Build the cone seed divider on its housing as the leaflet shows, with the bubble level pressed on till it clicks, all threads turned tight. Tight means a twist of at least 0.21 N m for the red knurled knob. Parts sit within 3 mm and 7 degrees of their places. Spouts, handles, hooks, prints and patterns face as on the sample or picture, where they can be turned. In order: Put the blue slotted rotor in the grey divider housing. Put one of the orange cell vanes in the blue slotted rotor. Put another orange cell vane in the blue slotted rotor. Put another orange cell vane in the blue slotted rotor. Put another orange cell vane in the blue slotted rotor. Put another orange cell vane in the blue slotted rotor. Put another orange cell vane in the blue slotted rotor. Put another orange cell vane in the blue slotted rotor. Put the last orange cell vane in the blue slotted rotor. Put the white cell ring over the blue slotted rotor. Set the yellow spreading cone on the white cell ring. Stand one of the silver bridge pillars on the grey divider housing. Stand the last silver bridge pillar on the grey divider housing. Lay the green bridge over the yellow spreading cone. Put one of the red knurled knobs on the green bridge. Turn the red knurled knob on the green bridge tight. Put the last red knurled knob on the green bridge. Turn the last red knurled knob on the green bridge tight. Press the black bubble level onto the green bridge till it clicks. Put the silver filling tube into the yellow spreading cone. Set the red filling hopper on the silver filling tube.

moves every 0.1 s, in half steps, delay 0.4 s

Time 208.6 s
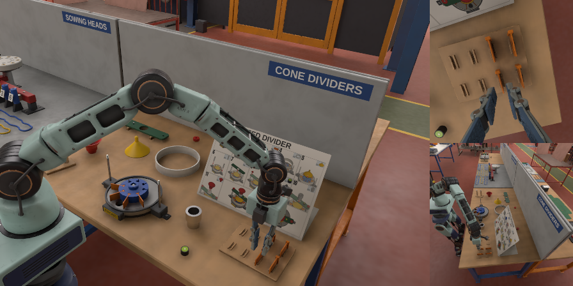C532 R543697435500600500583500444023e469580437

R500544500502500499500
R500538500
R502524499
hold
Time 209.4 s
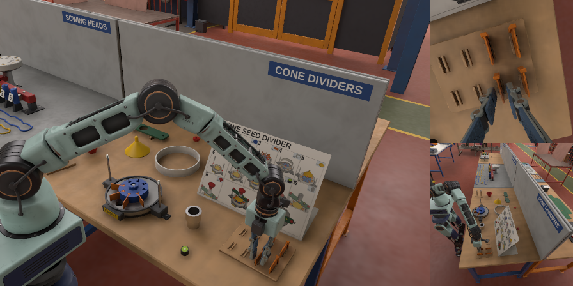C532 R543708435500600501583500444023e473586436

hold
hold
hold
hold
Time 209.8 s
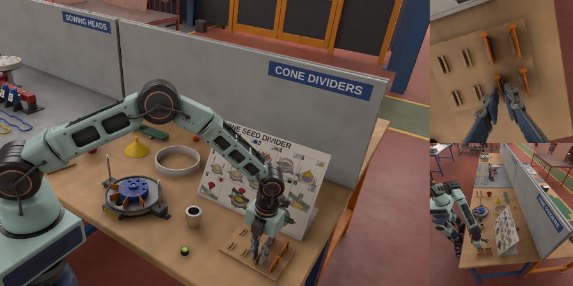C532 R543708435500600501583500444002e473586436

hold
R500488500
R499472503
R487452515500506500500
R475444532501516502500
R459454553501526502500
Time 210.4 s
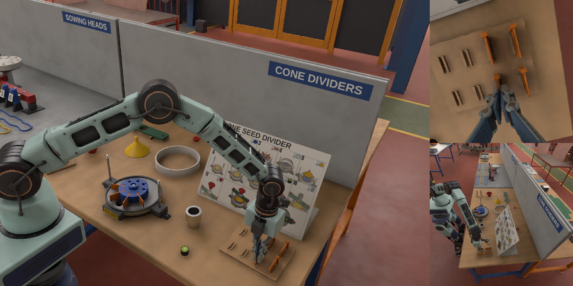C532 R543708435500600501583500444002e473586436

R446474568501534502500
R441486575502536504500
R441490575502536504500
R442492573502536504500
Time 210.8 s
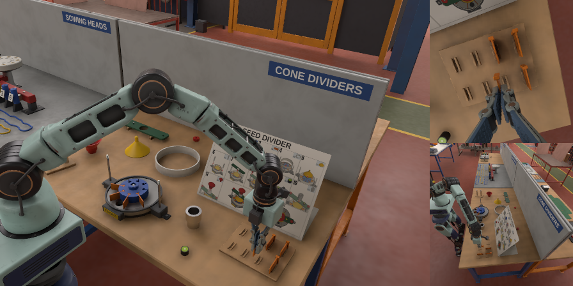C532 R541699438500600501580500439002e468579438

R443492574502536504500
R441492575502536504500
R438492574502536504500
R437492568502536504500
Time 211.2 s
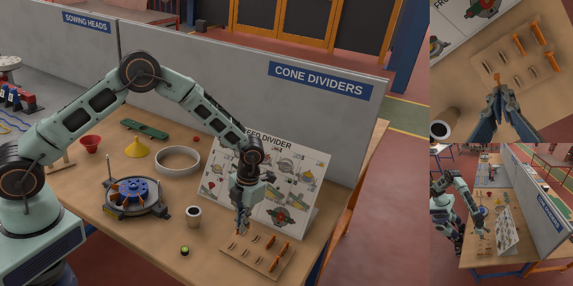C532 R528695454499600502561502421002e460571448

R438492565502538504500e453484541
R433492564502536504500
R431492560500536504500
R427490555500536504500
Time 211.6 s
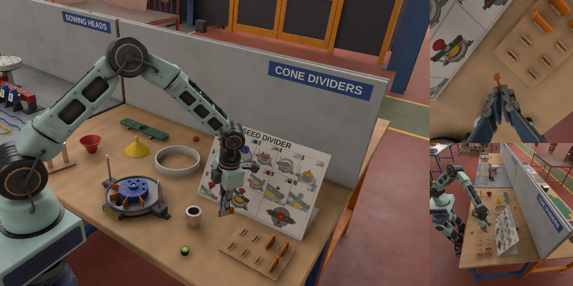C532 R514693472498600504534504406002e448565458

R423492553503536505500
R422492549503536505500
R420492545501538506500
R418490542500536504500
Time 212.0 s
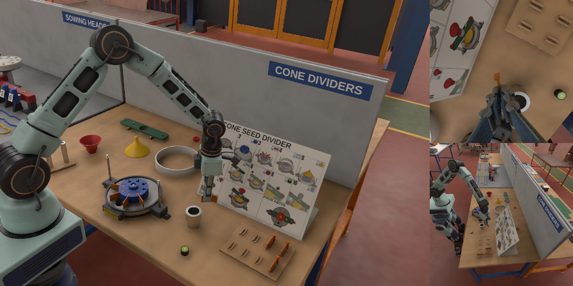C532 R501691483497600505510506401002e440563464

R415490539500536504500
R411492536500536504500
R411492536501536506500
R413492536501536506500
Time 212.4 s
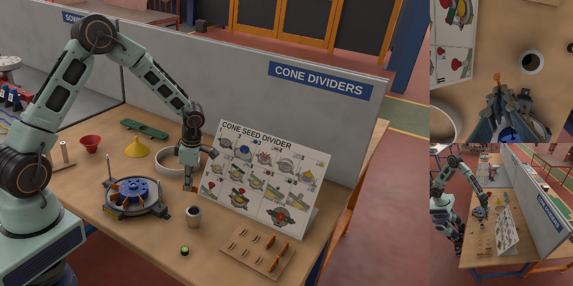C532 R482689495495600508479506402002e425557468

R411492536501538506500
R411492536498538505500
R413492536498536505500
R411492536501536506500
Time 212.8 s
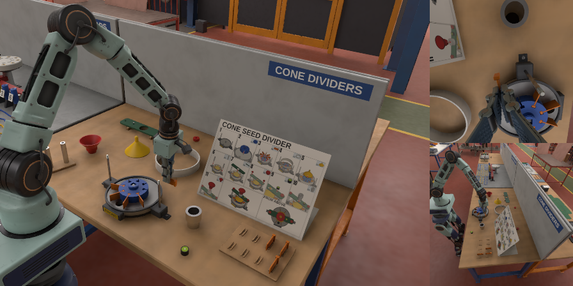C532 R465687502494599509457506410002e416553469

R414494537501536506500e443494501
R422510531499534507500e452504510
R432526529498528505500e467512518
R460532517500516504500e487512520
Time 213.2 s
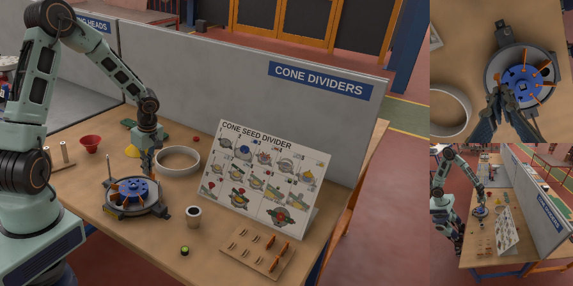C532 R446686510493599510434503425002e404551469

R486528507501506502500e502512517
R498520501
R500510500
hold
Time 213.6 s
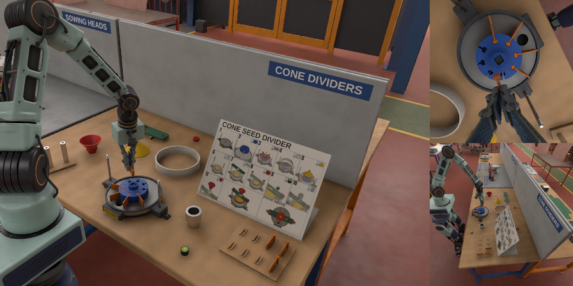C532 R429688517492599511417500444002e394551470

hold
hold
R500508500
R500516500501500497500
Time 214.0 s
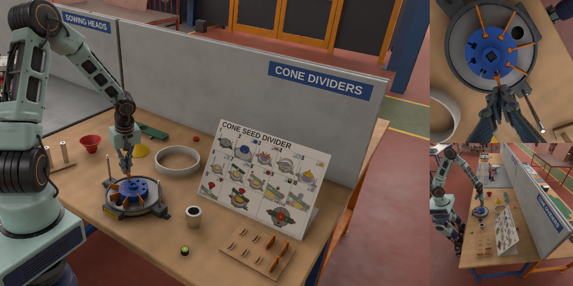C532 R427692518491599512416499446002e394553473

R500518500
R500514500
R499510503495500498500
R497508504490500494500
R497510504486500489500
